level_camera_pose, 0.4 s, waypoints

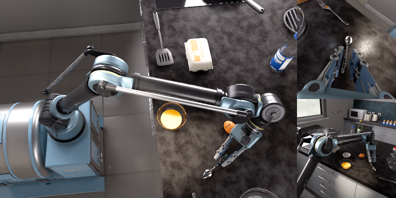R 266 1015 258, -49 74 -46, -65 4 76, 25. Camera 1980, -1 90 44, 100 2 0
R567754315451574454435504576025

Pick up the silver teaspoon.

R566756314451574454435504576025
